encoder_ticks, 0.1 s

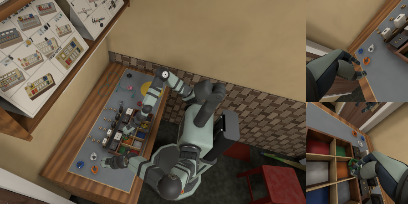R joints 126 6 55 111 33 11 -25, 456 63 90, 1 0 -100, 77 64 0, 0, tips 13 31 104, 13 48 105, 6 37 55, -8 36 49. L joints 159 40 15 119 33 1 -28, 501 293 160, 0 0 -100, -100 0 0, 14, tips 13 -21 105, 13 -58 105, 5 -36 62, -8 -34 55. Torso joints 639. Base. Camera 292 559 1224, 4 -59 -81, -97 -21 10
3483,2111,2674,3314,2426,2169,1762,0,13,31,104,13,48,105,6,37,55,-8,36,49,3852,2507,2215,3400,2420,2054,1728,14,13,-21,105,13,-58,105,5,-36,62,-8,-34,55,639,0,0,2048

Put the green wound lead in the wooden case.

3472,2022,2706,3242,2451,2150,1808,1,14,35,103,14,43,104,6,37,55,-8,36,49,3852,2506,2216,3400,2420,2055,1729,14,13,-20,105,12,-58,105,5,-36,62,-8,-34,54,639,0,0,2048
